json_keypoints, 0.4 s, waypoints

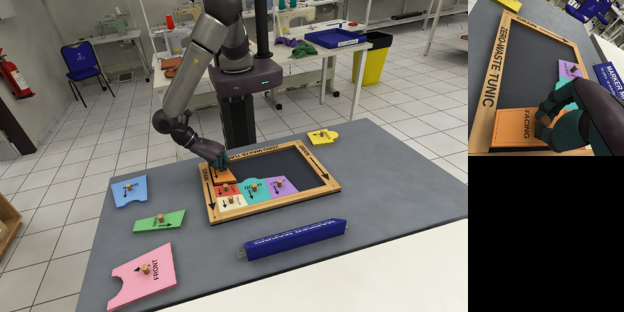R 419 -176 893, -6 8 -99, 39 92 5, 6, tips 16 36 124, 24 56 126, 7 58 125, -10 42 57, -22 41 52. Base. Camera 1116 -211 1431, -80 11 -59, 22 97 -12
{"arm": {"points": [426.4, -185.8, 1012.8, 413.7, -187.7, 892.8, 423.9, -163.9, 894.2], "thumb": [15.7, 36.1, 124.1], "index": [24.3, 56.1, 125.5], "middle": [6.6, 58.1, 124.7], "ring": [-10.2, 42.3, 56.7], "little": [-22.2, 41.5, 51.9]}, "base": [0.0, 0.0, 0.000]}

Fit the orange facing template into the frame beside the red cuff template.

{"arm": {"points": [430.5, -189.9, 1004.4, 421.2, -188.6, 884.4, 429.0, -170.2, 885.6], "thumb": [16.4, 44.0, 121.9], "index": [23.1, 51.5, 123.9], "middle": [6.3, 55.6, 124.1], "ring": [-10.4, 42.1, 56.8], "little": [-21.9, 41.5, 51.8]}}
